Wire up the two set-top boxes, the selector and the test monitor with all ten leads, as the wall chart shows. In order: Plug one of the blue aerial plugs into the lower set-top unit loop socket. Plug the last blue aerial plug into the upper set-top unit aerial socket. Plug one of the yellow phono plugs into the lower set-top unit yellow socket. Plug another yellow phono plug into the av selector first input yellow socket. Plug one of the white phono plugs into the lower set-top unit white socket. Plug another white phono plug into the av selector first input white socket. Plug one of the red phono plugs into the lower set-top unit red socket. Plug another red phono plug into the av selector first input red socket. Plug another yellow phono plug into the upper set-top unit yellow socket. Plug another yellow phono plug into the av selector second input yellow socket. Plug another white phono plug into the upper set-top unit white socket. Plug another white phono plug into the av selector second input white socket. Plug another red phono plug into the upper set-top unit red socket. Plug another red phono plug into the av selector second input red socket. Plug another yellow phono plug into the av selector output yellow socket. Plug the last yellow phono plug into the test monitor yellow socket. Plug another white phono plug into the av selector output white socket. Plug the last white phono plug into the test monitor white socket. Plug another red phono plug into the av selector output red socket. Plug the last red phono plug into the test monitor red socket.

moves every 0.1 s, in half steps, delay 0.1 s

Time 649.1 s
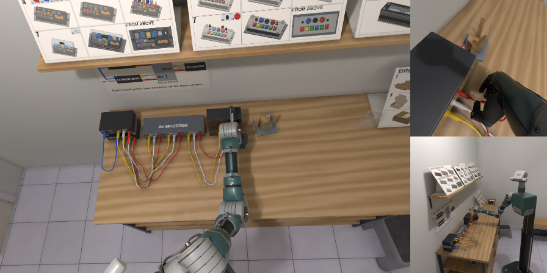C565 R503804384459588524591542502011t517529607i517566608m507544574r490540565l478539558e500767288

R502474455501502501500i500499500
R500488476
hold
hold
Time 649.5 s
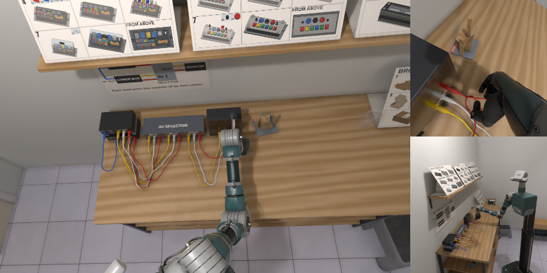C565 R504801378459587525591542502011t517529607i518565608m507544574r490540566l479539559e501769284

R500498497
R499496496501498499500t500497500i500503500
R495492491500488497500t499492500i499509500
R488490487497476494500t498487501i498513501
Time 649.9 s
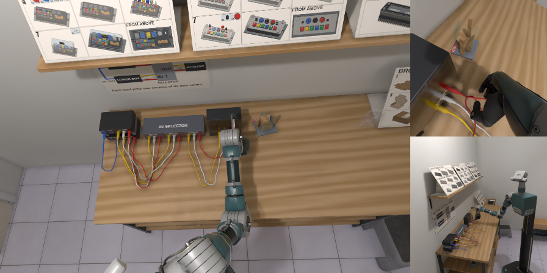C565 R503800377459588524591541505016t517525607i517568608m507544574r490540566l479539559e502769283

R481484482496462490500t497485508i498516509
R476478479499450487500t498485514i498517517
R474476477499444487500t501483515i500517514
R473476476499442487500t502487509e545486487
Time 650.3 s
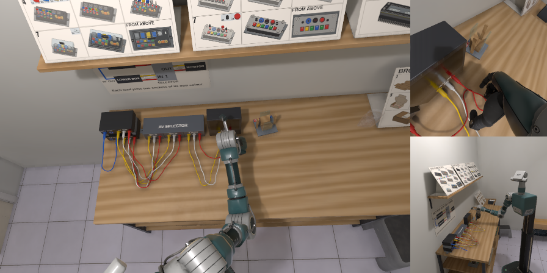C565 R499797373461592509588534535047t515505621i515592624m507544574r490540566l479539559e507768281

R473476476501442486500t501492504
R473476476504444486500i500501501
R472476474505444488500
R472478474505442488500t499499500
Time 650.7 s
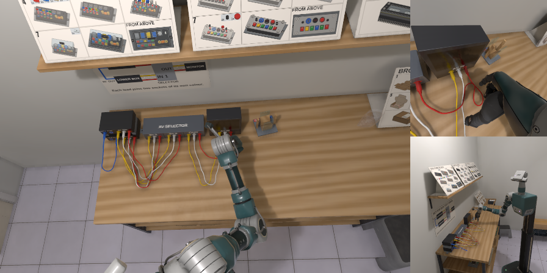C565 R493792368471596496569524569057t516498625i515596626m507544574r490540566l479539559e516765277

R472478474508444488500
R470476476509444489500
R470476476510444491500
R471476477510444491500e545474487
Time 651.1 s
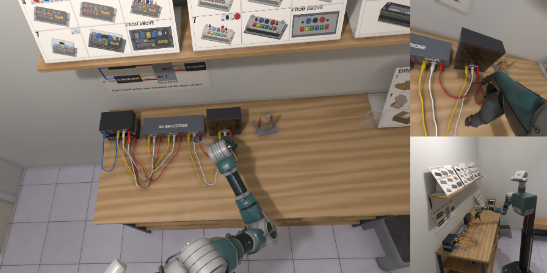C565 R487788363483598492536514592058t515497625i515596626m507544574r490540566l479539559e524762274

R470478476512444492500
R470478476513444494500
R474480477512450495500
R478482482509458498500
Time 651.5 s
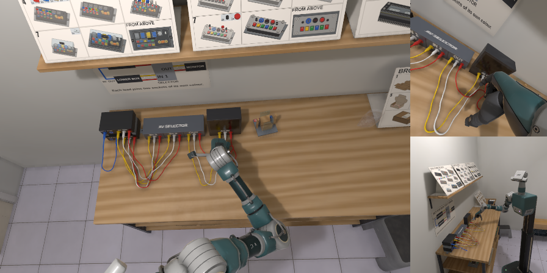C565 R481783358492600496498504600058t515497625i515596626m507544574r490540566l479539559e532757271

R482486486507470499500
R488490489506480500500
R492494494503490500500
R497498497
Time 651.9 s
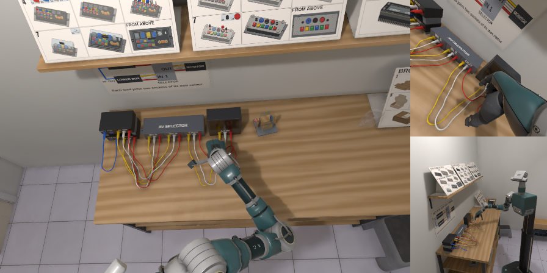C565 R478781357493600499482500598058t515497625i515596626m507544574r490540566l479539559e535754270

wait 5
R497500497
hold
hold
R499498499
hold
B499498500
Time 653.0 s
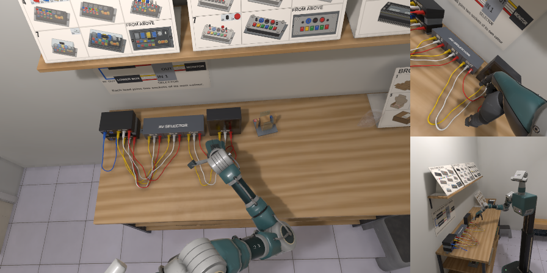C565 R478781357493600499482500598058t515497625i515596626m507544574r490540566l479539559e535755270

B494493500
B488485500
B481476500
B476469499
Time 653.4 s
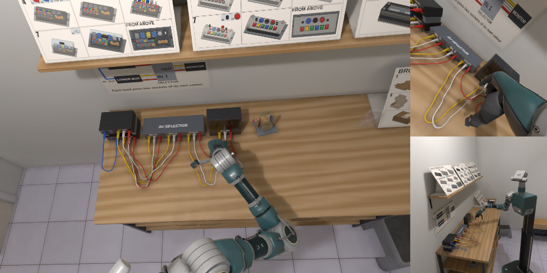C565 R485781357494600499482500598058t515497625i515596626m507544574r490540566l479539559e542754270

B471463499
B468458500
B465455500
B464453500
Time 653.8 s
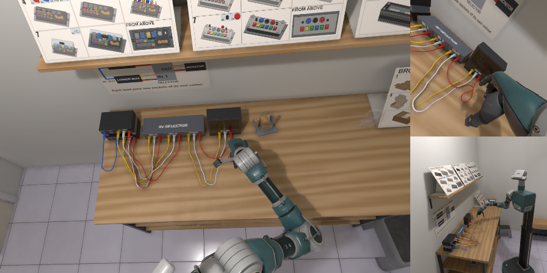C565 R507781357493600499482500598058t515497625i515596626m507544574r490540566l479539559e564754270

B463453500
B465454500
B467457500
B470462500
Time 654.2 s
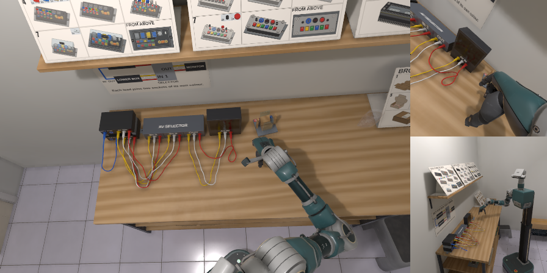C565 R532781358493600499482500598058t515497625i515596626m507544574r490540566l479539559e588755271

B474467500
B479474499
B485481499
B492489500
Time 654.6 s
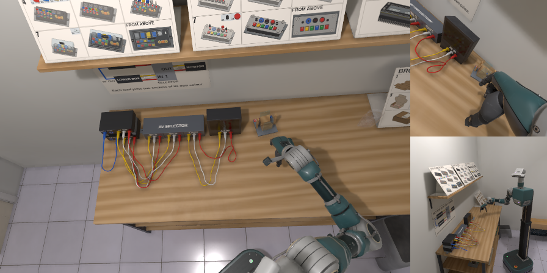C565 R548781358493600499482500598058t515497625i515596626m507544574r490540566l479539559e603755271

hold
hold
hold
hold
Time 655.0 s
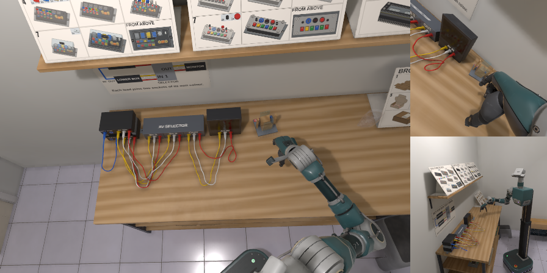C565 R547781358493600499482500598058t515497625i515596626m507544574r490540566l479539559e604755271

hold
hold
hold
hold
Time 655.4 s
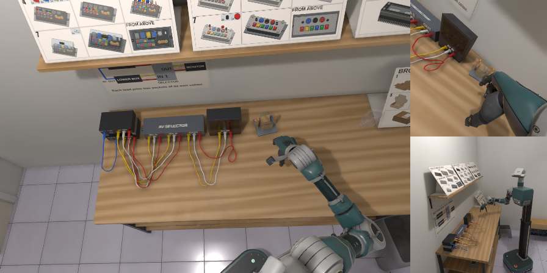C565 R548781358493600499482500598058t515497625i515596626m507544574r490540566l479539559e604755271

R499498520
R499498547
R496498576
R495500596
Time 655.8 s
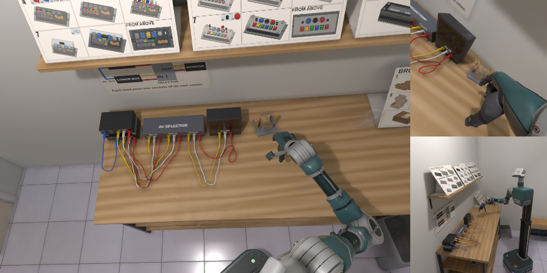C565 R548781367493600498482500598058t515497625i515596626m507544574r490540566l479539559e602753279

R496498606
R496496606
R496496606
R496496603
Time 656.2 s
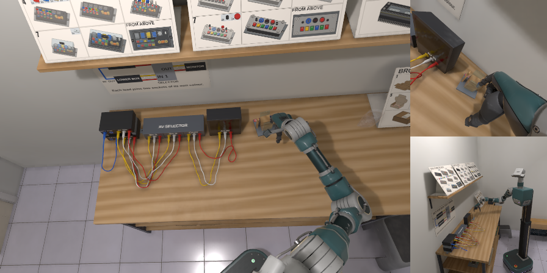C565 R547781391493600498482501598058t515497625i515596626m507544574r490540566l479539559e595749297

R495496590
R496496576
R497498554
R498498534
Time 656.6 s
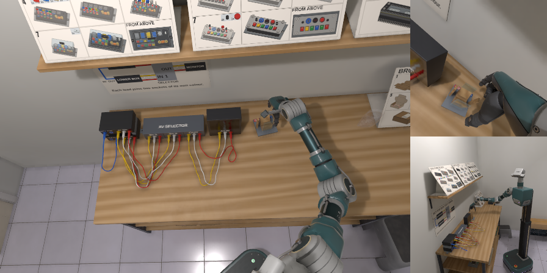C565 R547781408493600498482501598058t515497625i515596626m507544574r490540566l479539559e585745309

R499498514
R499498501
hold
hold
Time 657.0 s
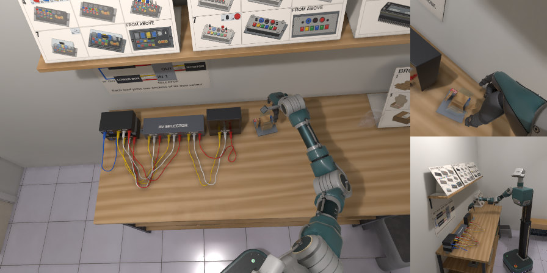C565 R547781410493600498482500598058t515497625i515596626m507544574r490540566l479539559e584744310

R495510497500498500500
R489522497500496500500
R483536493500494500500
R482544492503492500500
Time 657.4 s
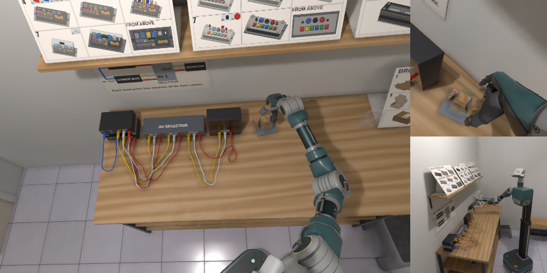C565 R545786410493600498480500598058t515497625i515596626m507544574r490540566l479539559e582746310

R488548492
R495546494
R497538497
R500530497500500500500
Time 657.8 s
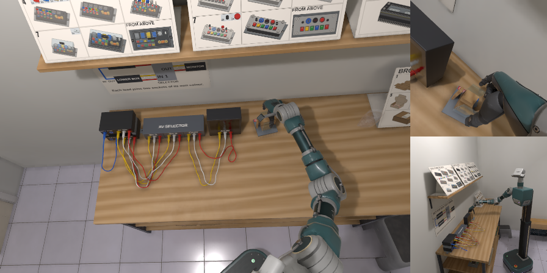C565 R543796409493600499477500597058t515497625i515596626m507544574r490540566l479539559e580749308

R500520497
R499514496
hold
Rm499500501
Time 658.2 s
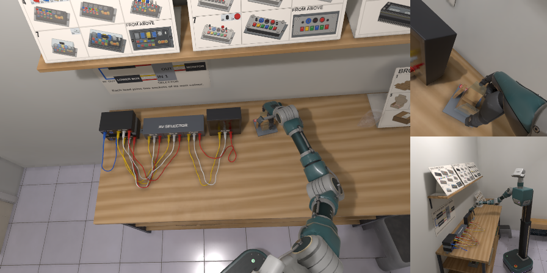C565 R543799410493600499477499597058t515497625i515596626m507544574r490540566l479539559e579750308

hold
Rt500504500i500497500
hold
Ri500497500
Rt500503500i500497500
Rt500503499i500497499
Rt500503498i500497498
Rt500504495i500496494
Rt500505493i500495492
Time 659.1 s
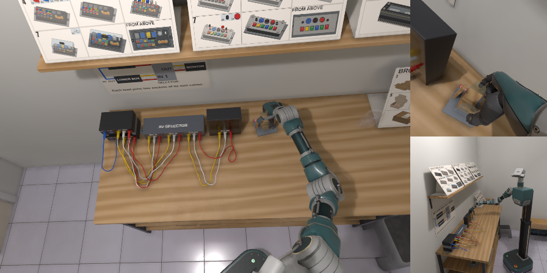C565 R543799410493600500477499597047t516505623i515589624m506544574r490540566l479539559e579750308

Rt500504493i500496492
Rt500500501i500496492
Rt499497505i500496492
Rt500514500i500490501m500500499r500500499l500500499
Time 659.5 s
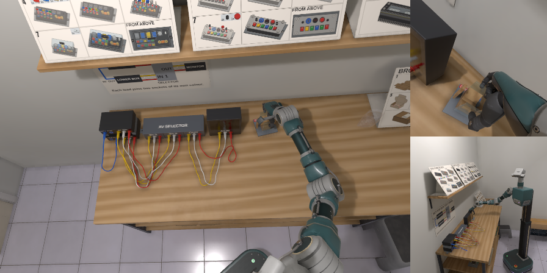C565 R543799410493600500477499597042t516506619i515583614m506544574r490540566l479539559e579750308

Rt501529490i502480500m500500497r500500497l500500497
R500502494t503538485i504472496
Rt503536487i505471492m500500497r500500497l501501497
Rt502533490i504469491m501500497r500500497l501501498
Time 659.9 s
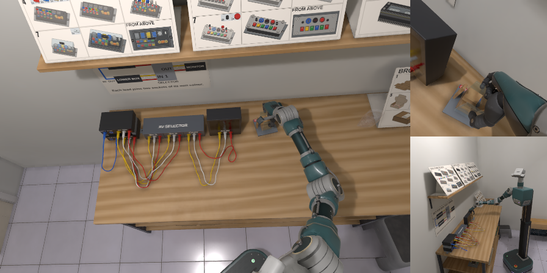C565 R543799410493600500477498597038t516510618i515582615m506544572r490540563l478539556e579750308

Rl501501498
Rm500500497r500500497l500500498
hold
Rt503533490i505470491m500500497r500501497l500500498
hold
R500498494
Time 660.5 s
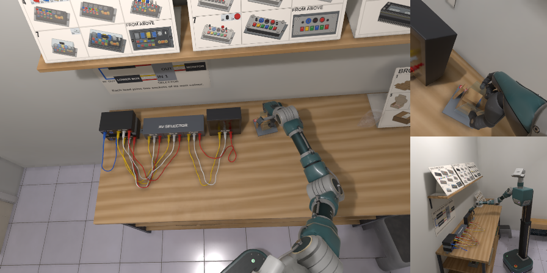C565 R543799410493600501477498597039t515509617i514581615m506545568r490541558l479540552e579750308

R499490496500500500500m500500497r500501498l500501499
R499480496
R499468490
R498462477t502533492i505470490m500500497r500501499l500501499
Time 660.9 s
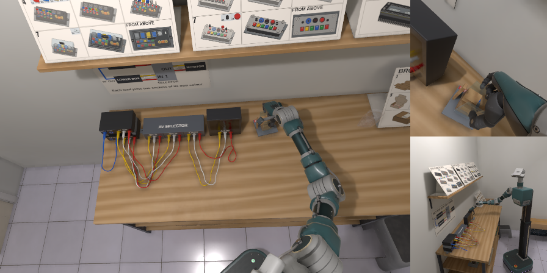C565 R543797409493600501477497597039t515510617i515582616m506545565r490542556l478541551e580750307

R497470455
R498478435500502500500
R499486421
R498492413
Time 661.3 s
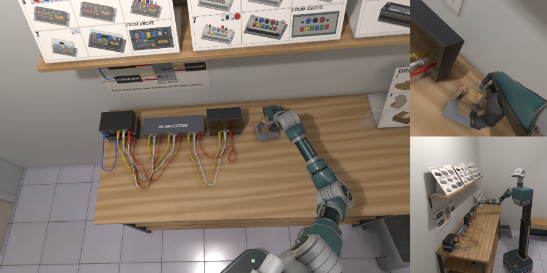C565 R542793397493600501478497597039t514510617i516582616m506545563r490542556l478542551e589752299

R495496408497500500500
R494496403497502500500
R496496399497502500500t506533492i504469489r499501500
R493498396
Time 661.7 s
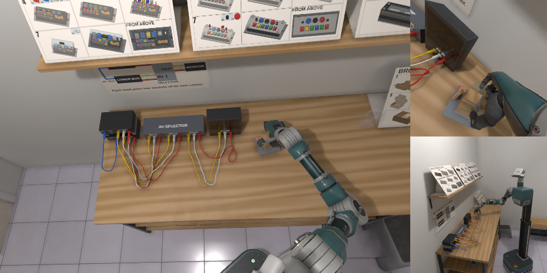C565 R541793377493600500479498598039t514510617i516582616m506545563r490543556l478542551e597755285

R489498397
R474498402497502500500
R458496409
R439496417
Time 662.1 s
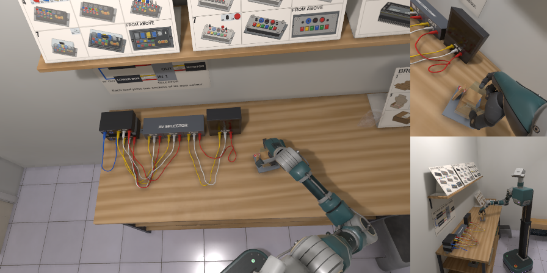C565 R537793357493600500480499598039t515509617i517582616m506545563r489543556l478542551e599759272

R429498427
R420496435500502500500
R418496436
R416496439
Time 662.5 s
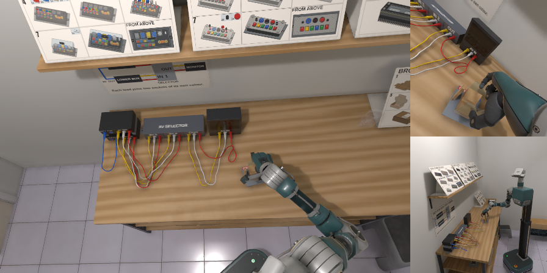C565 R521794343493600500481499598039t515510617i517582616m506545563r489543556l478542551e591765268

R414496443
R409494453499502499500
R403494464
R399494478
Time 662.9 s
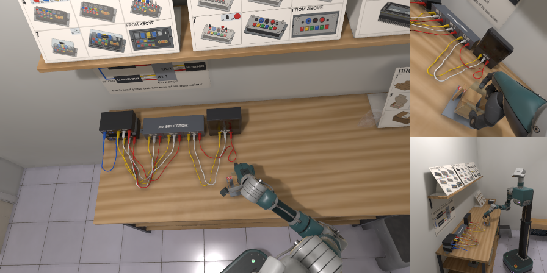C565 R502794333494600499483500598039t515509617i517582616m506545563r489543556l478542551e576773268

R399494486
R400494490501500501500
R401494492
R401494492e417502524
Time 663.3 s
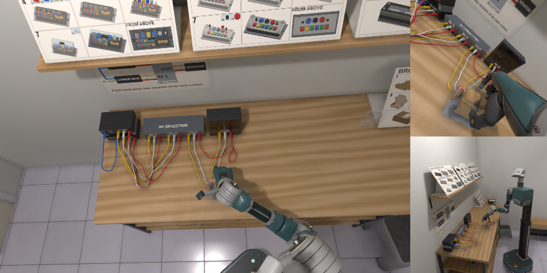C565 R481794332493600499483500599039t515509617i517582616m506545563r489543556l478542551e557776272

R405492493e428492543
R409494498500502500500e438484553
R416494503e443478559
R423494510e450470564
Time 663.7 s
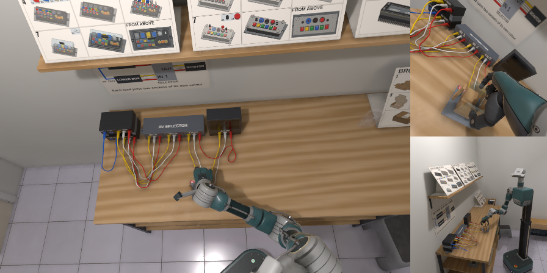C565 R461794331494600499484500599039t515509617i517582616m506545563r489543556l478542551e542774282

R428492519501500501500e455466567
R436492525e454466557
R443492527e456466550
R453498523e464468541
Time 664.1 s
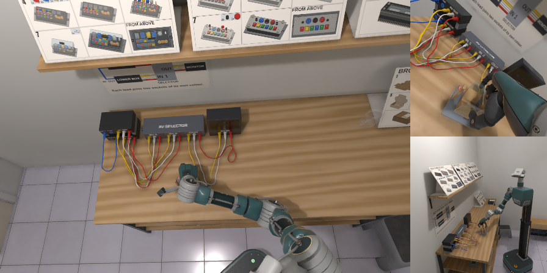C565 R447794337493600499483500599039t515509617i517582616m506545563r489543556l478542551e533767294

R468506518e472478523
R480512510500500500500e481492506
R491512502e489498499
R499510499e497500500
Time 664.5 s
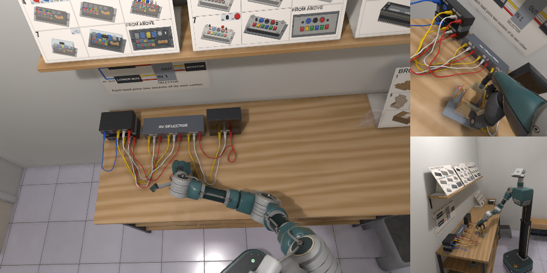C565 R441797340494600498483500599039t515510617i517582616m506545563r489543556l478542551e529764296

R500506497501500501500
R500502497
hold
hold
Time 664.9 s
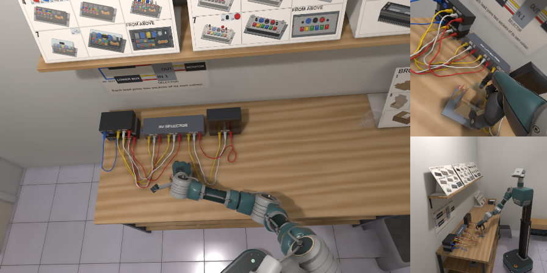C565 R441799340493600499483500599039t515509617i517582616m506545563r489543556l478542551e529764296

hold
R500498497
R500502497
R500504497
R500494497
hold
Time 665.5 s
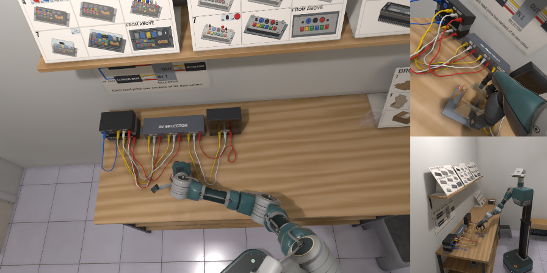C565 R441799340493600499483499599039t515509617i517581615m506545563r489543556l478542551e529765296

R499494499
Rt505535491i503471489
hold
hold
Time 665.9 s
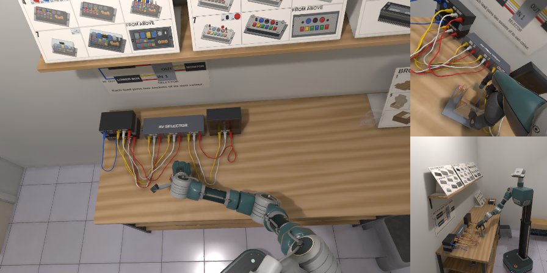C565 R441799340493600499483500599039t515509617i516581615m506545563r489543556l478542551e529764296

R500496497
R500498497
hold
hold
R505498503
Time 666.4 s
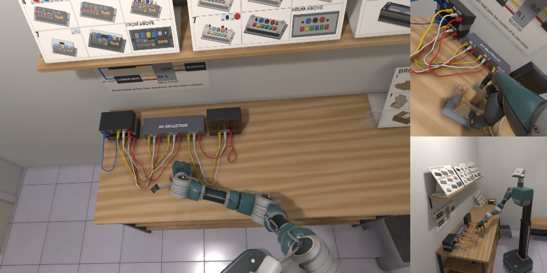C565 R441799340493600499483500599039t516509617i516581615m506545563r489543556l478542551e529765296

R512498508
R520498514
R526496517
R527498518
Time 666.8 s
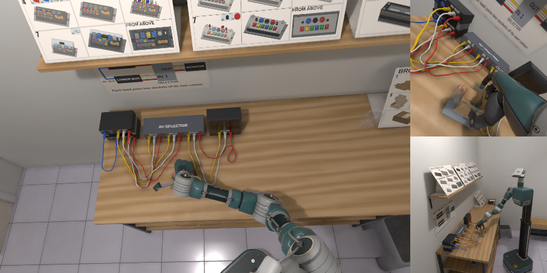C565 R445799343493600499483500599039t516509617i516581615m506545563r489543556l478542551e532765297

R527498518
R529498517
R529498517
R527498518
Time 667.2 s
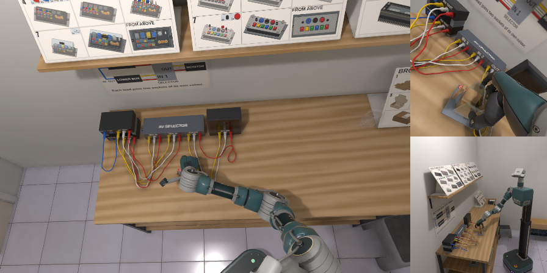C565 R451799347493600500483499599039t516509617i516581615m506545563r489543556l478542551e537765298

R526498520
R526498520
R523498520
R523498520499502499500
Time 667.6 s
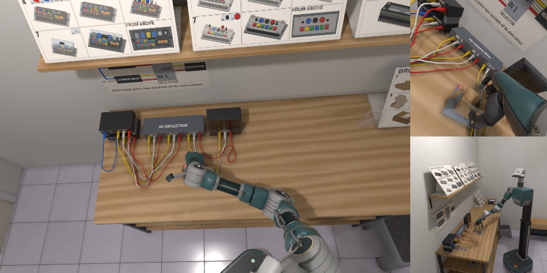C565 R456799352493600500483499599039t516508617i516580615m506545563r489543556l478542551e542764300

R523498520
R522498521e516490515
R522498521
R520498522
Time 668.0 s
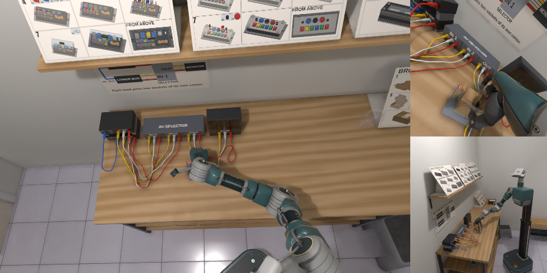C565 R461799357494600500484499599039t516508617i516580615m506545563r489543556l478542551e545763302

R519498521
R520498522
R519498521
R518498517
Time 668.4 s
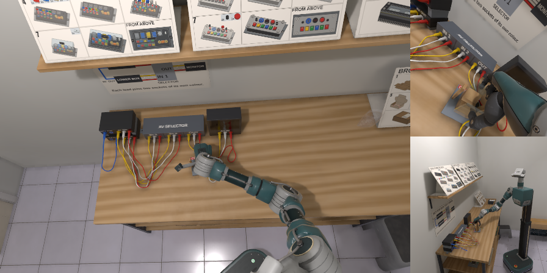C565 R465799362494600500484499599039t516508617i516580614m506545563r489543556l478542551e548762303

R515498514
R512498511
R507498507499500501500
hold
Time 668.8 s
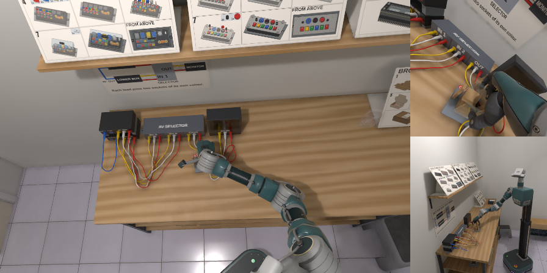C565 R467799364493600500484499599039t516508617i516580614m506545563r489543556l478542551e549761304

Rt503536491
R500498497
hold
R500500497t502527495i502478494
Rt501509500i501492499
Rt500500501i500500501
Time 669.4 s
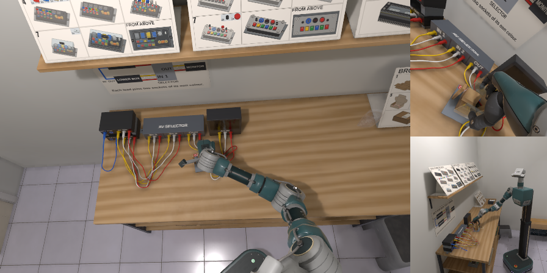C565 R467799364493600500484499599040t516507617i516580615m506545563r489543556l478542551e549761304

Rt500499502i500501503
Rt500501503i500502504
Rt500500504i500502505
Rt499498506i500506508m500500502r500499501l500499501
